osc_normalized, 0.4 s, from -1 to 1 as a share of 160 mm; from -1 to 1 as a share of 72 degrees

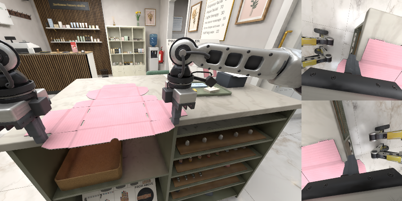R 414 -159 894, 1 -1 -100, -100 -1 -1, 0. L 414 225 893, 1 1 -100, 100 0 1, 0. Base. Head -12 27. Camera 130 -18 1122, 87 -18 -45, -20 -98 0

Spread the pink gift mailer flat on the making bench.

[-0.252, -0.046, 0.000, 0.000, 0.000, 0.000, 0.99, -0.253, -0.046, 0.001, 0.000, 0.000, 0.000, 0.99, 0.000, 0.000, 0.000, 0.000, 0.000]
